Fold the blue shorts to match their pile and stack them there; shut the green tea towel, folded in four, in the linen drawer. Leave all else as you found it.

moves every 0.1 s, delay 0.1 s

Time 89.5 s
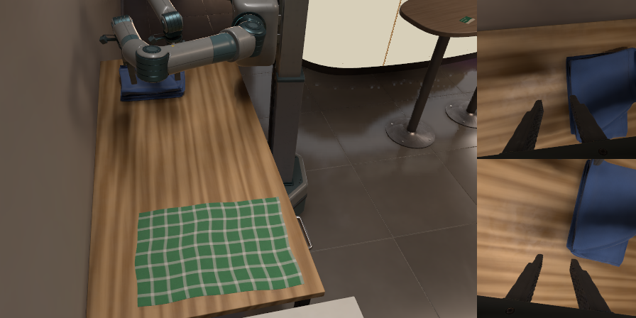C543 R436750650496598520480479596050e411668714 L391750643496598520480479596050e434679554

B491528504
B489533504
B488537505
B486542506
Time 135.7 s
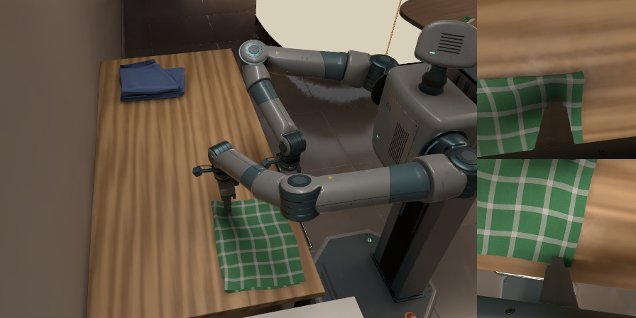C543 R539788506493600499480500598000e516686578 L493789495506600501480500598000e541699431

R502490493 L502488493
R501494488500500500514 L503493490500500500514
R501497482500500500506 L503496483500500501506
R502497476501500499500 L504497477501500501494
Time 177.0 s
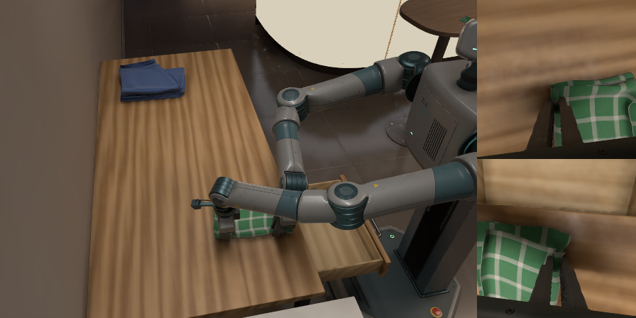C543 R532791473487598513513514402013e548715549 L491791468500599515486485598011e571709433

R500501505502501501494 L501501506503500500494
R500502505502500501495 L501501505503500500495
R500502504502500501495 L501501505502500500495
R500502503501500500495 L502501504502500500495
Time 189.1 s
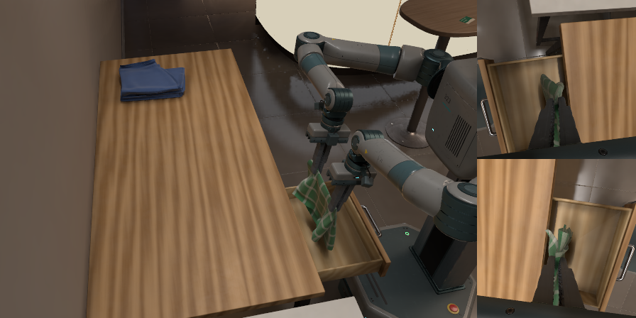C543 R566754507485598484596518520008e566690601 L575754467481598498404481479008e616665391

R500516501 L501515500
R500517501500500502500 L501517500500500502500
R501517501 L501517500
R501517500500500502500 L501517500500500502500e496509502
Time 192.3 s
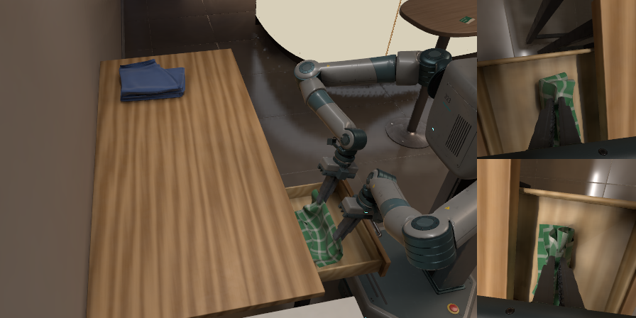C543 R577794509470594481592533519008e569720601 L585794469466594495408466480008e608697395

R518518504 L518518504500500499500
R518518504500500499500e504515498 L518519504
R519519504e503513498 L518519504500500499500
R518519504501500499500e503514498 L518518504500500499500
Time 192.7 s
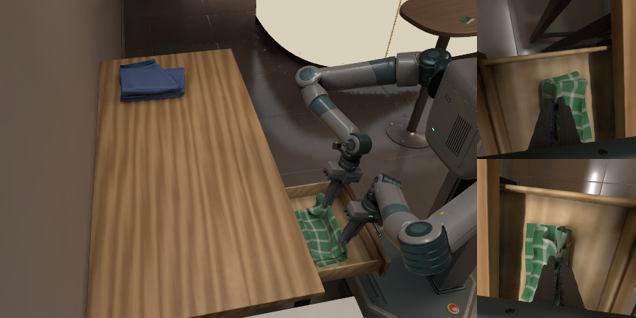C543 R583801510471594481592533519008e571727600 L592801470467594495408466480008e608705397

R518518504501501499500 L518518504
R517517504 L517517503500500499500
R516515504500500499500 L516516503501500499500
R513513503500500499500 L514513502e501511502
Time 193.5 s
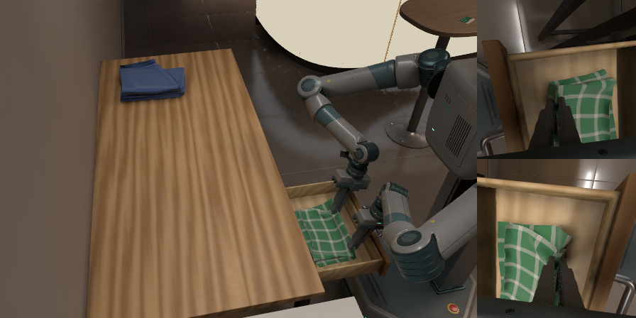C543 R592811512473595482593531519008e574735599 L601811472468595496407468480008e608714399

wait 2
R501499501 L501499500
hold
L501499500500500500509
hold
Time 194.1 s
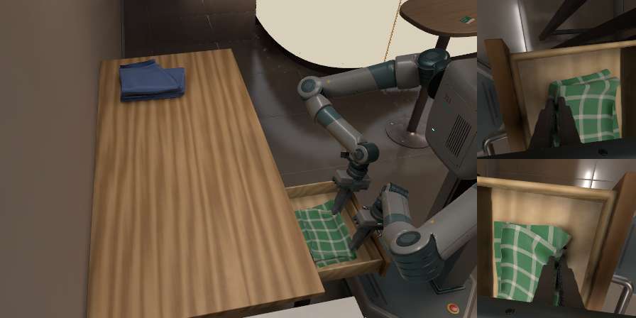C543 R593812513473595482593530519008e574736599 L601812472469595496407469480008e608715399

R500499500500500500514 L501499500500500499514
R500499500500501499500 L501498500500500498510
R500498500500501498509 L500498500500500497505
R501497500501501497500 L500497500500501496500
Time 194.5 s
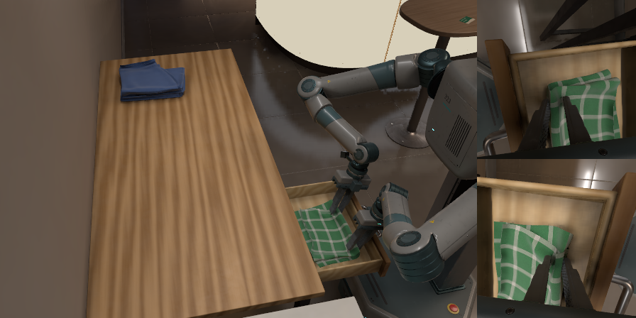C543 R593812513474595482594529519029e574735600 L601812472470595496407470480021e608714399

R502497500501500497500 L501497501501501496500
R502495500501500496500 L502495501501500496500
R503493500501500496500 L503493501501500496500
R503489501501500496500 L503489501501500496500
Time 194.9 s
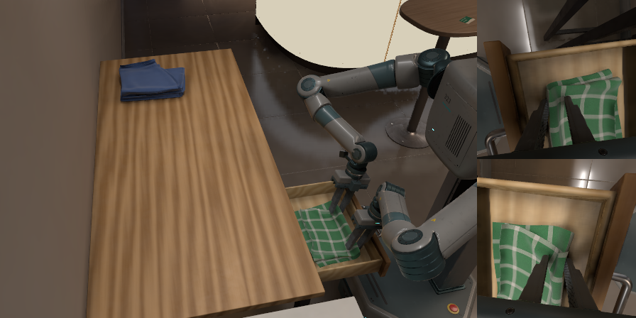C543 R593811513477596483595526519029e574734600 L602811472474597497405474480030e608712398

R504486501501500496503 L504486501501500496500
R504483501502500496500 L504484501501500496500
R504482501502500496500 L504482501501500495500
R504481500502500496500 L504481501500500495500
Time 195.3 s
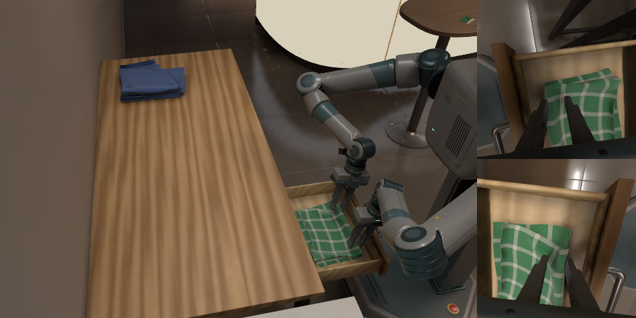C543 R594807513482597485596521519032e573731600 L602807472479598498404479480030e608708397

R504481501502500496500 L503480500500500496500
R503479501503500496500e493481495 L503479499500500497500
R502477501e493480495 L503478497501500497500
R502475500502500497500 L504475494501500497500
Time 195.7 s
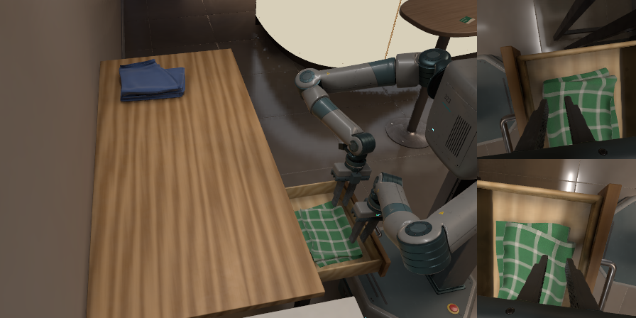C543 R595801513486598487597516519032e571726599 L603801472484599498403484480030e608702396

R502473500502500497500 L504473492501500496500
R502472500502500497500 L504472490
R501472500503500498500 L504472489500500497500
R501474500502500498500 L504474489500500497500e511474488
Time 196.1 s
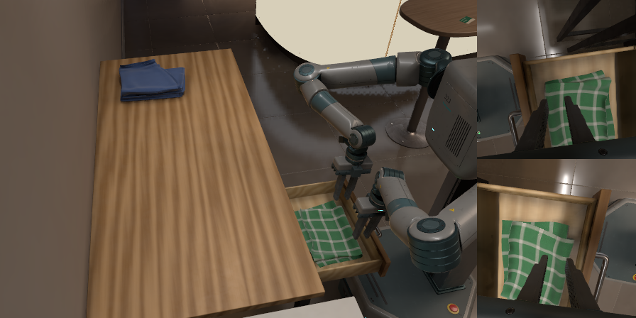C543 R595792513490599490597512519032e568719597 L604792470488599499403488480030e610694392

R501476500502500498500 L504476490
R502482501 L503482492
R501487501 L502487494500500499500
R501493501 L502493497
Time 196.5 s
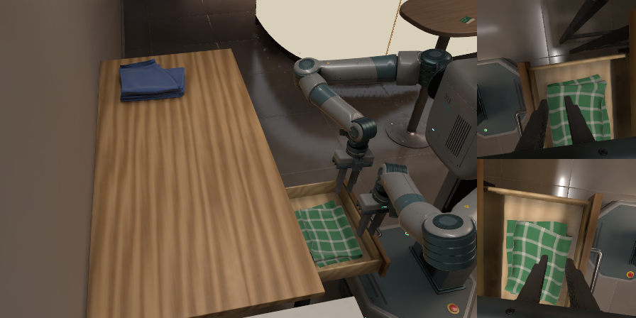C543 R596783513492599492598509520032e567713596 L605783466490600500403490480030e615685387

hold
hold
R501499500
hold
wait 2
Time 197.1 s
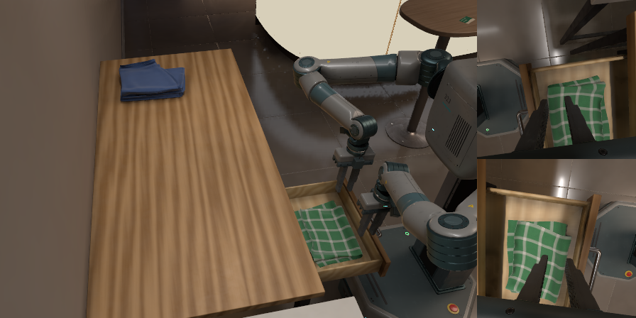C543 R596782513492599492598509520032e567712596 L605782465491600500402491480030e615684387

L500500500
hold
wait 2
R503500500501500500500 L501498498500500500505
R506500500 L501496495500500500512
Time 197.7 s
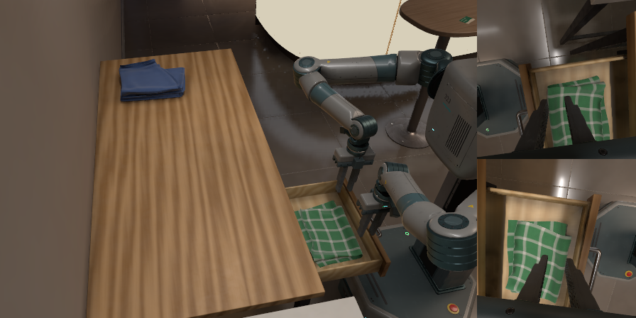C543 R596782513492599492598509520032e567712596 L605782465491600500402491480030e615684387

R511500499501500501500 L501493490500500499500
R515500499501500501500 L502491485500500499511
R519501498501500502500 L502488480500500499500
R520502497e498502481 L503485476500500499513
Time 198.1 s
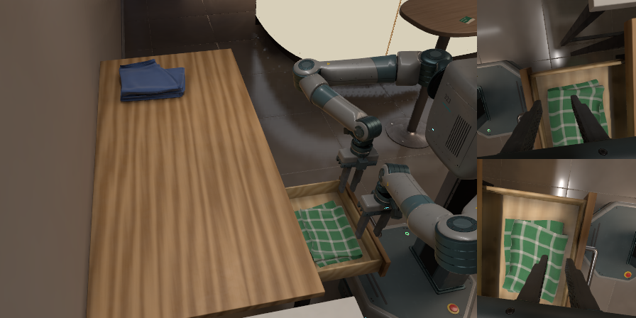C543 R599782513492599493598510520032e566713593 L605780461492600500402492480053e618683384

R522503496502500501500e498504477 L502482472500500498500
R523504495502500501503e499507474 L503481469500500498514
R526505493e500510471 L502480466500500498500
R529507492501500502500 L503480465500500498514
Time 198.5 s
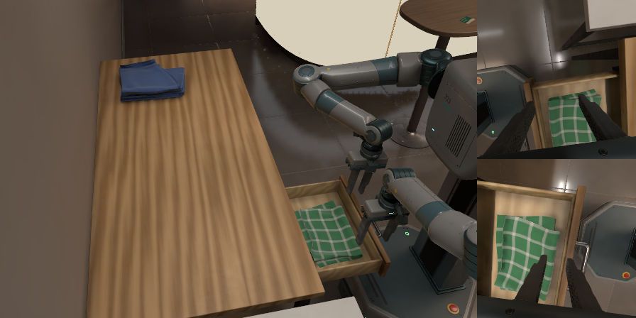C543 R607784511490599495597511520035e565715582 L606774450494600500402494480080e631677373

R532509490 L502479464499500498500
R533511489501500502500 L503478464499500498513
R532512488 L503479465499500498500
R531513489501500501500 L503479467500500498511e536493483
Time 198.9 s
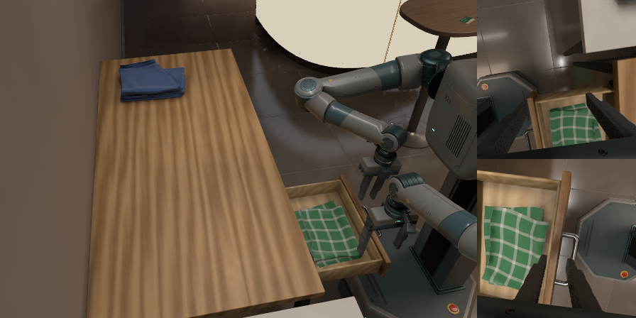C543 R617787507488599496597513520035e566719572 L606767439496600500402496480107e642675367

R528514490 L502481470500500498500e532492486
R525514492500500501500 L502482472500500498507e528495489
R519515494500500501500 L502485476
R513515496 L502487480499500498503
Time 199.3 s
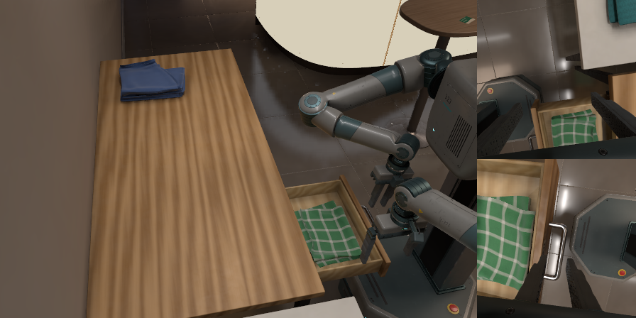C543 R626792503487599497597514520035e569727560 L607761428498600501402499480125e654673361

R507516498 L501490485
R503517500 L501493491
R500519501
R499522501 L501498499
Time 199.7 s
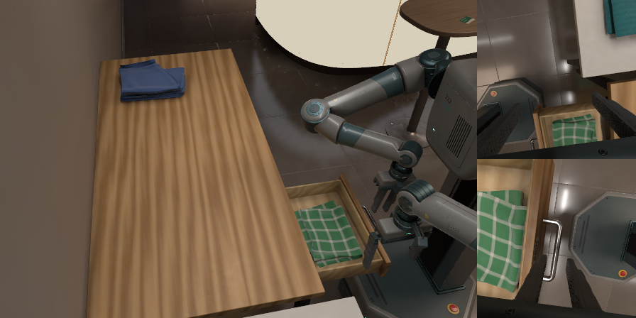C543 R628798502486599497597514520035e572732557 L607758423500600500402500480128e660673359

R498524500
R497525500
R497525500
R497525501
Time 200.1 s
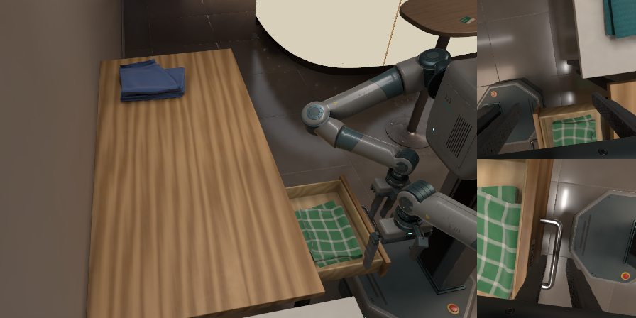C543 R627808502487599498597514520035e573738560 L607758422500600500402500480128e660673359

R497524500
R498523500e503508505
R498520500
R498516500
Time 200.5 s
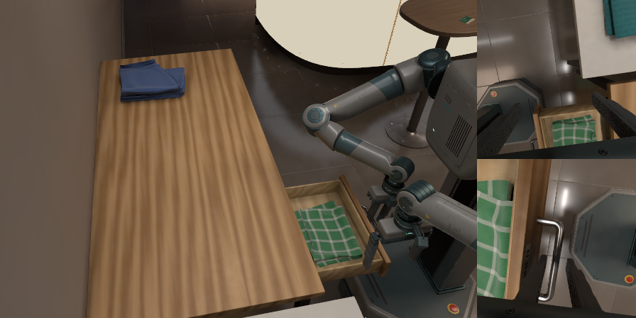C543 R626815502486599497597514520035e575741562 L607758422500600500402500480128e660673359

R498512501
R499508501
hold
hold
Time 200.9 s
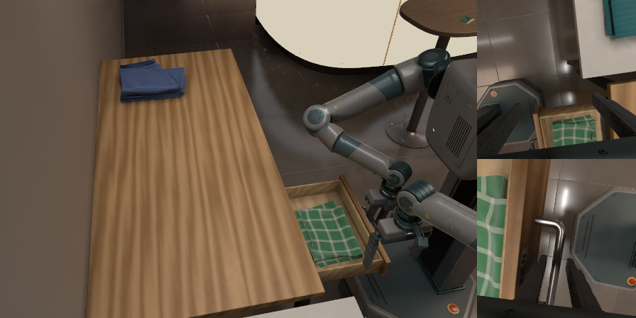C543 R626819502486599497597514520035e575742563 L607758422500600500402500480128e660673359

hold
R501500501500500500491
hold
hold
hold
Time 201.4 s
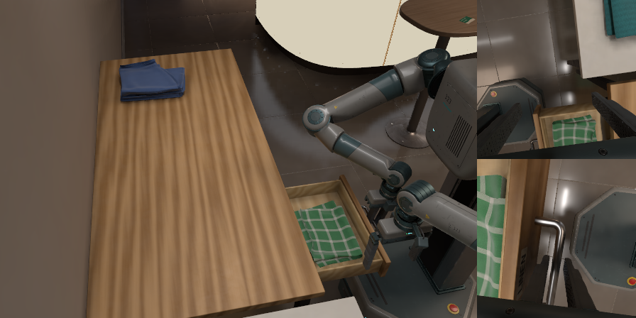C543 R626820502487599497597514520026e575743563 L607758422500600500402500480128e660673359

R500499501500500500483
hold
hold
hold
R500499501500500501493
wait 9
R499499501
R497499501
R495499500
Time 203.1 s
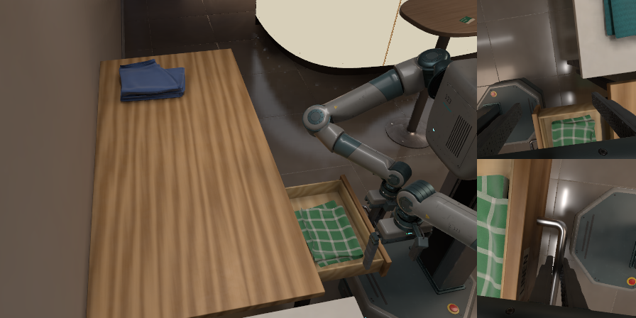C543 R626820502487599497597514520014e575743563 L607758422500600500402500480128e660673359

R492499500
R490499499
R487499498
R484499498
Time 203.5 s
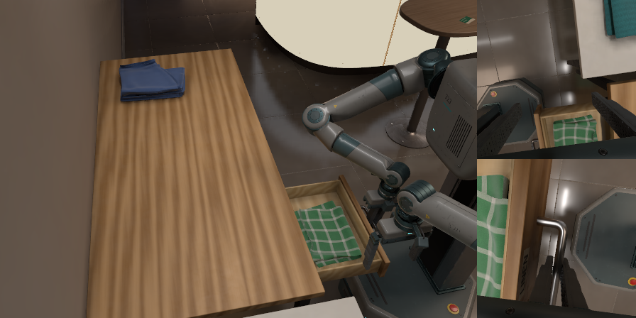C543 R624820501487599497597514520014e575742564 L607758422500600500402500480128e660673359

R482499497
R481499497
R479499497
R477499496
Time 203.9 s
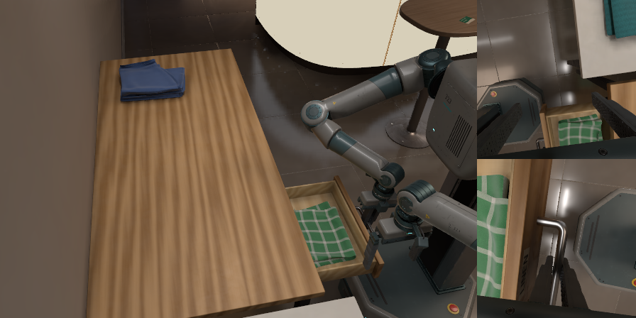C543 R618820500487599497597514521014e573739566 L607758422500600500402500480128e660673359

R476499496
R474499495
R473499495
R472499495e494487506
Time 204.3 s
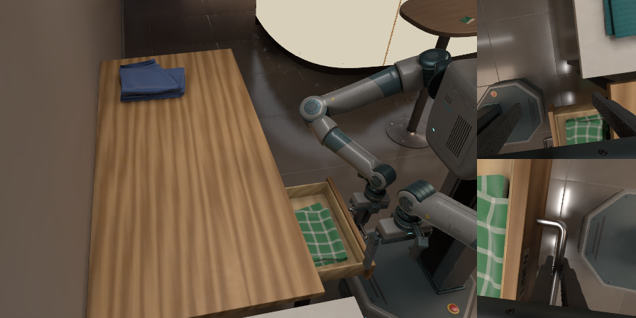C543 R610820499487599498597513521014e571735569 L607758422500600500402500480128e660673359

R472499495
R471499495
R471499494
R471499494
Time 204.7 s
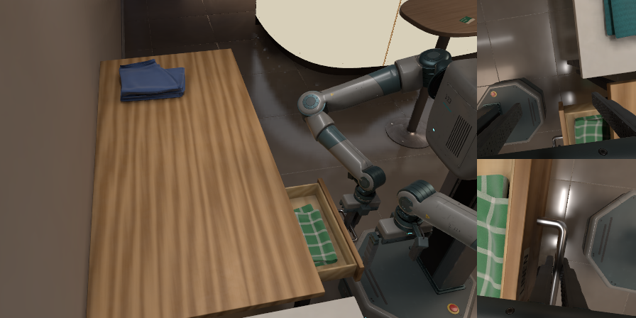C543 R601820497487599498597513521014e570732570 L607758422500600500402500480128e660673359

R471499494
R471499494
R471499494
R472499494
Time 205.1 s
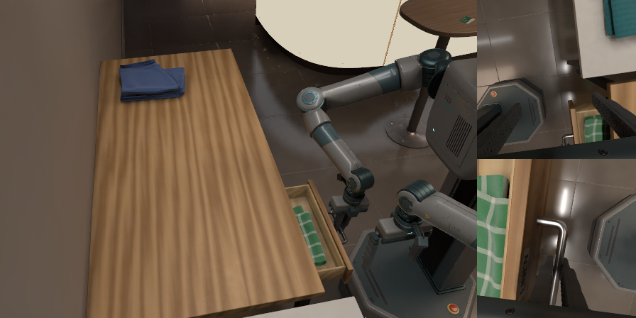C543 R590820495487599498597513521014e569729572 L607758422500600500402500480128e660673359

R473499494
R474499495
R475499495
R476499495e498493499
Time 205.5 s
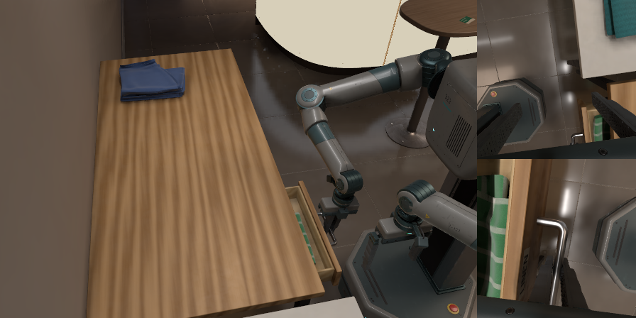C543 R582820493487599498597513521014e568728572 L607758422500600500402500480128e660673359

R477499495e498493498
R479499495
R481499495
R483499496
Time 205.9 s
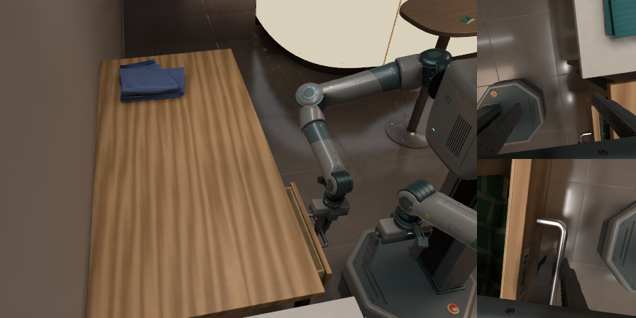C543 R574820491487599498597513521014e568725572 L607758422500600500402500480128e660673359

R485499496
R487499497
R489499497
R491499497
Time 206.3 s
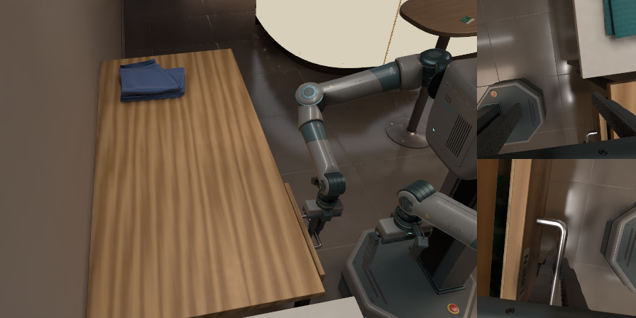C543 R569820490487599498597513521014e568725571 L607758422500600500402500480128e660673359

R492499498
R493499498
R493499498
R494499498
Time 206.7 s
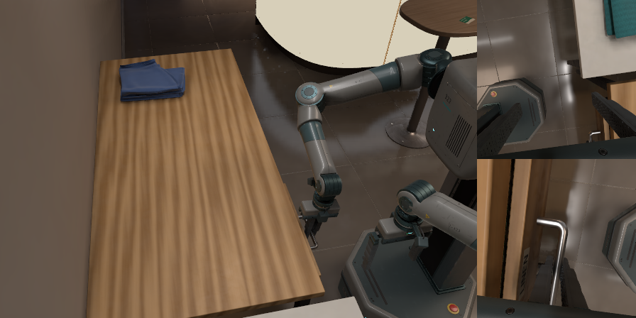C543 R566820490487599498597513521014e567724571 L607758422500600500402500480128e660673359

R494499498
R494499498
R495499498
R495499498
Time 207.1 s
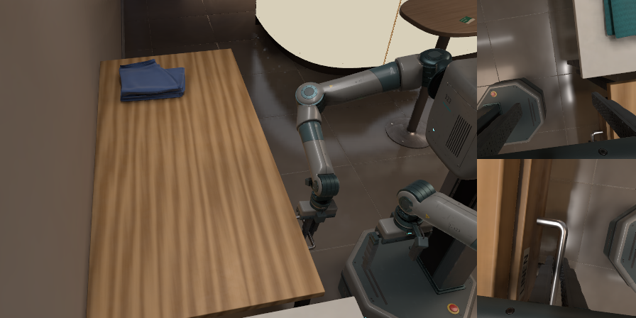C543 R563820489487599498597513521014e567724571 L607758422500600500402500480128e661673359

R496499498
R497499499
R498499499
R498499499
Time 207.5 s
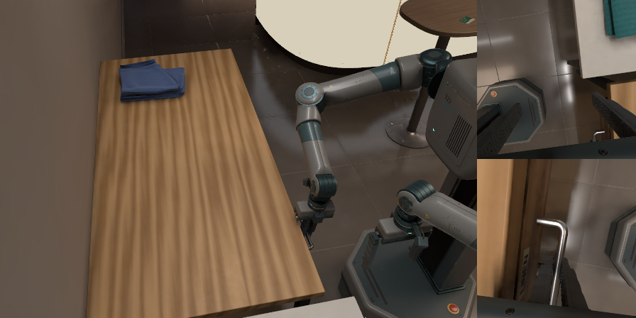C543 R562820489487599498597513521014e567724570 L607758422500600500402500480128e660673359

hold
hold
hold
R501499499499500501504
hold
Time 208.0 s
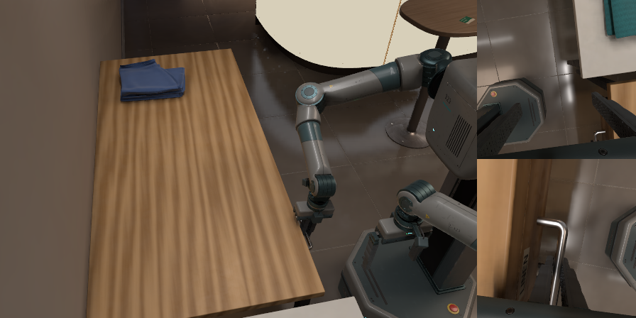C543 R561820489487599498597513520014e567724570 L607758422500600500402500480128e661673359

R501499499499500500515
R501498499500500500511
R501499501500500500505
hold
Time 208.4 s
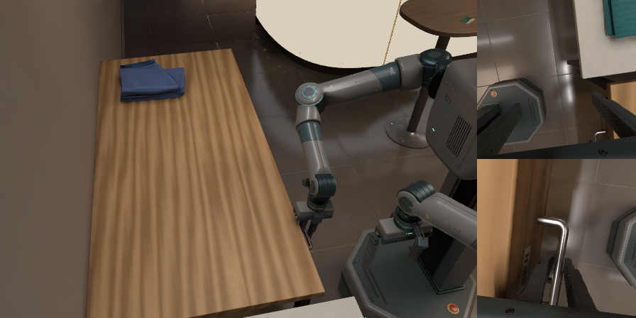C543 R561820488486599497597514520025e567724570 L607758422500600500402500480128e661673359

R502498502
R502496502
R502492501
R502487501
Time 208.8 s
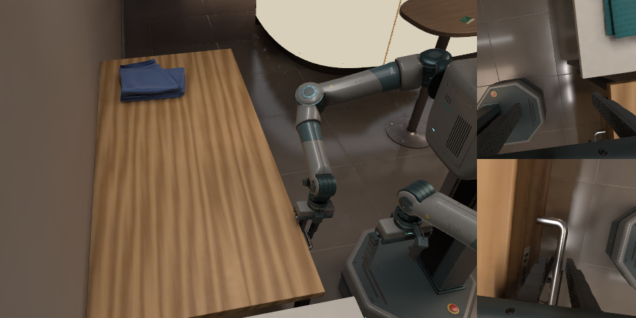C543 R561819488486599497597514521034e567724570 L607758422500600500402500480128e660673359

R503481501
R504476502
R504472502
R504469502
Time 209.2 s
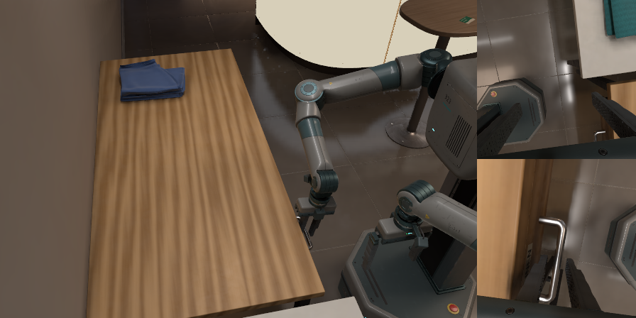C543 R562814489486599497597514520034e566721571 L607758422500600500402500480128e660673359

R505467501
R505466502
R505466502
R506469502e497480500
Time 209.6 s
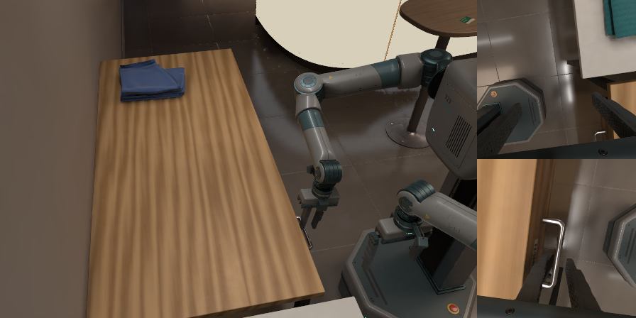C543 R563803489486599497597514520034e565714573 L607758422500600500402500480128e660673359

R506471502500500500505e497480501
R507473504
R508475508500500499511
R511475513
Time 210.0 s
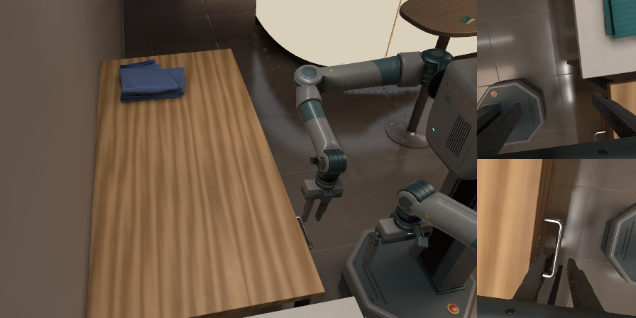C543 R565793489486599497597514520039e564707574 L607758422500600500402500480128e660673359

R513475517501500498513
R515474522501500497500
R516474526501500497514
R518474530501500497500
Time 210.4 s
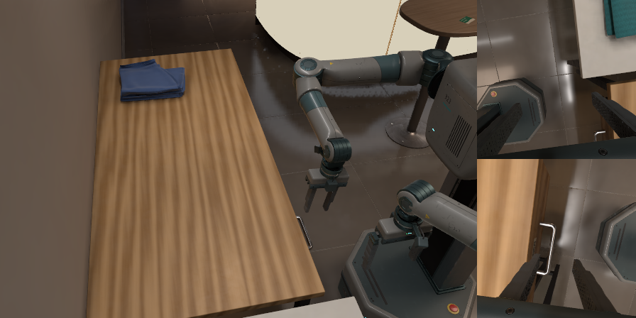C543 R569784494488599497597512521060e563702579 L607758422500600500402500480128e660673359

R519475532501500497516
R519475534501500496500
R519476535501500496514
R519477535501500496500
